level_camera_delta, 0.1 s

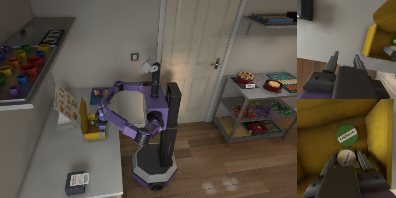R -403 1220 1218, -21 98 -3, -18 -1 98, 65. L -315 1056 948, -21 98 -6, -18 2 98, 50. Base. Camera 2019, 2 60 80, 100 -4 0

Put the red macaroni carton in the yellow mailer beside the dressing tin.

R500475500 L500500500 B500500500
